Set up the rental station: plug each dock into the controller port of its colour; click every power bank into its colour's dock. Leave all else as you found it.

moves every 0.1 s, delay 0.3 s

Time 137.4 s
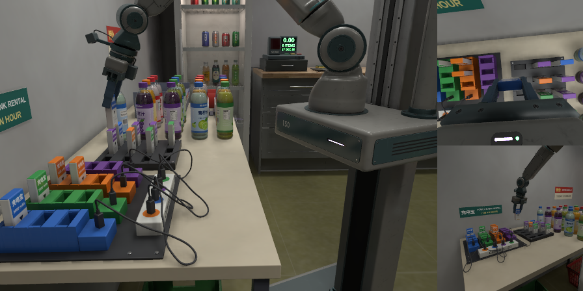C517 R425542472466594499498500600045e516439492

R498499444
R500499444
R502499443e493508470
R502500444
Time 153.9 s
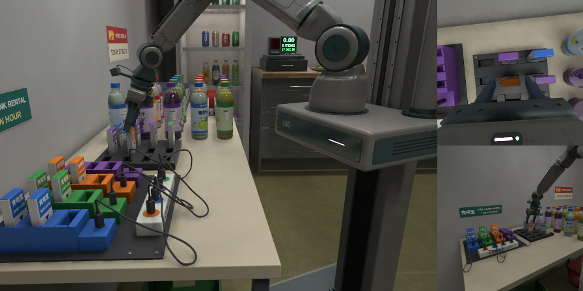C517 R432569507467594499498500600064e513453515

R500500500
R500500500500500500460
R500500500500500500460
R500500500500500500460
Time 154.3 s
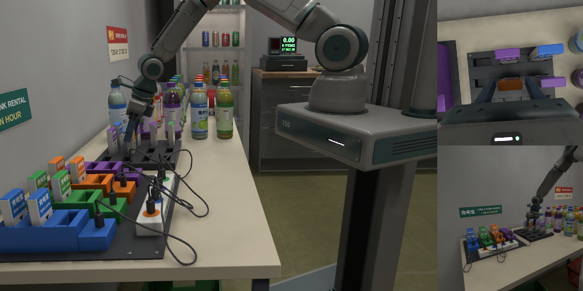C517 R432574507466594499498500600064e512455515

R500500500500500500490
R500500500501500500490
R500500500501500500490
hold
hold
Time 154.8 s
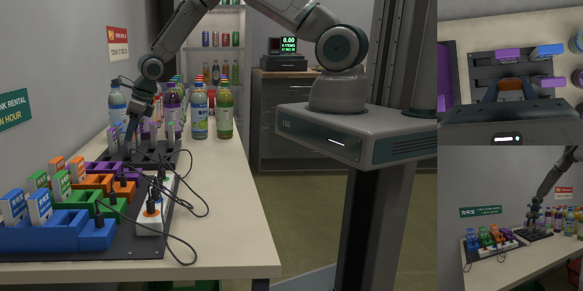C517 R432574507466594499498500600045e512455514

hold
hold
R500487500
R500474498
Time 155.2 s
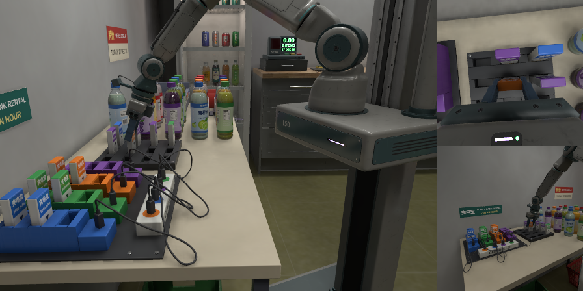C517 R432574507466594500498500600045e512454514

R500471488e511485499
R500476475e506486490
R500483462
R501488451
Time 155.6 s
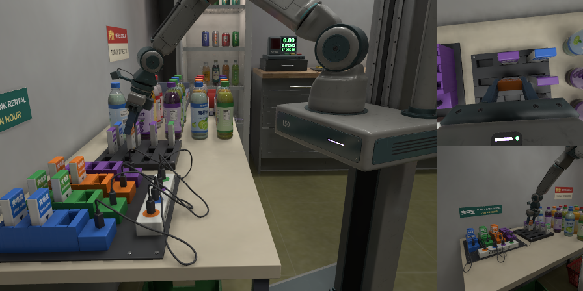C517 R432566505466594500498499600045e515450514

R501491447
R500490447
R501491447
R501490447
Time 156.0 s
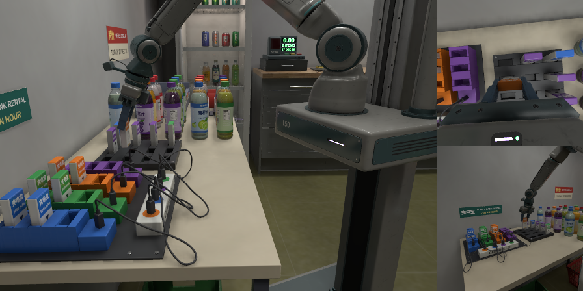C517 R432560485466594500498499600045e514444501

R501490447
R500490447e497498473
R500491447e497500474
R500492448499500500500
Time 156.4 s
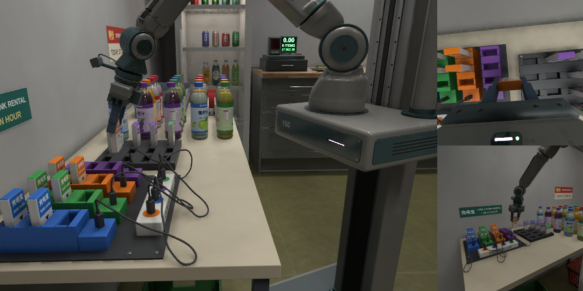C517 R432556462466594500498499600045e512441486

R501495450
R501501455
R500511469
R500518484
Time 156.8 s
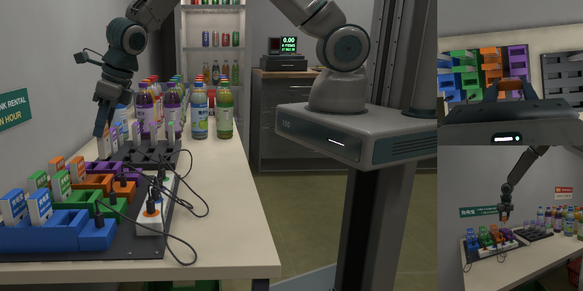C517 R432553440466594500498499600045e511442474

R500513494
R500504499
hold
hold
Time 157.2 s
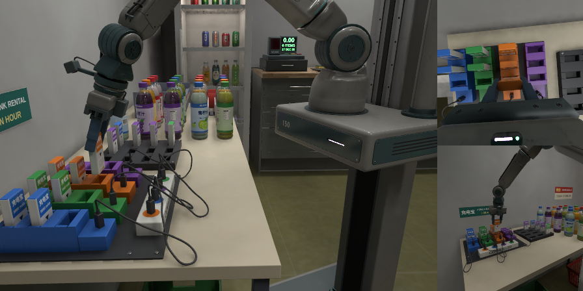C517 R432558431466594500498499600045e508445466

R500507500
R500515500
R500519499
R500520500
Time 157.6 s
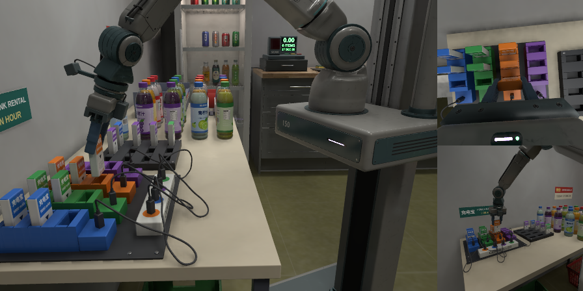C517 R432560431466594500498500600045e508446466

R500521500
R500521500
R500520500e493512495
R500516500e494510496
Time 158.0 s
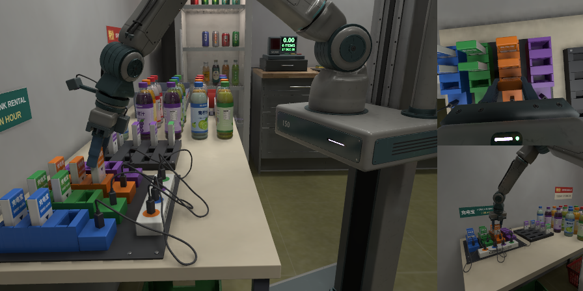C517 R432568431466594500498500600045e505451463

R500514500e495508497
R500512500
R500506500
R500499500
